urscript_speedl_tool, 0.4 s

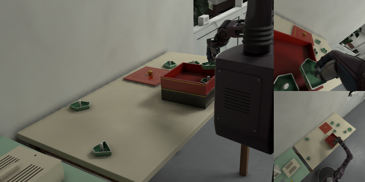R 315 504 1467, -3 100 7, -24 -8 97, 6, tips 12 30 104, 20 48 106, 5 49 105, -8 35 51, -18 34 46. Base. Camera 673, -3 40 92, 100 8 0

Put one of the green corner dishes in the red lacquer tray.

speedl(in_tool([-0.001, -0.006, 0.076, 0.00, 0.01, 0.00]), a=5)
rq_move(255)
set_thumb([0.000, 0.000, 0.000])
set_index([0.000, 0.000, 0.000])
set_middle([0.000, 0.000, 0.000])
set_ring([0.001, 0.002, -0.004])
set_little([0.000, 0.000, 0.000])
set_base([0.000, 0.000, 0.000])
